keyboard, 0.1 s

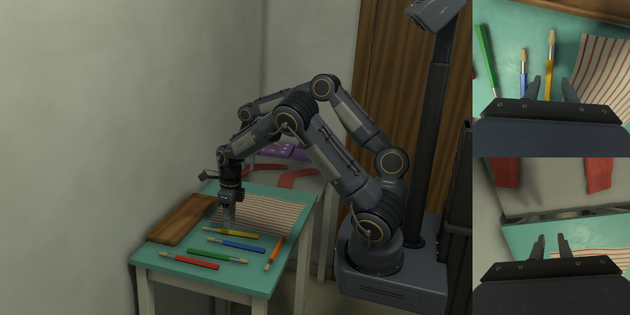R 55 668 1646, 0 100 0, 93 0 -38, 26. L -12 694 1252, 0 100 0, 28 0 96, 42. Base. Camera 744, 1 36 93, 100 -1 0

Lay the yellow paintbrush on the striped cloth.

L> d1 f2 s1 x10
